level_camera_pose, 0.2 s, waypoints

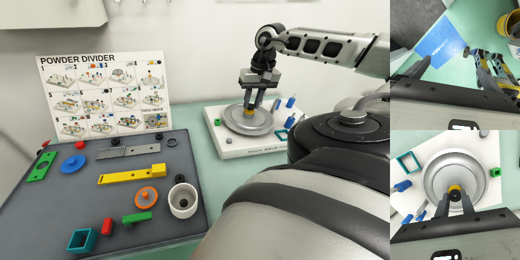R 200 296 466, 0 100 -1, -100 0 -4, 27. L -428 225 -287, 0 100 0, 68 0 73, 110. Base. Head -47 42. Camera 422, 0 67 74, 100 0 0
R550574366500600499400500496027 L393556178500600500568500573110 B500500500 E500500

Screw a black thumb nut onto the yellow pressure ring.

R550574367501600499407501536016
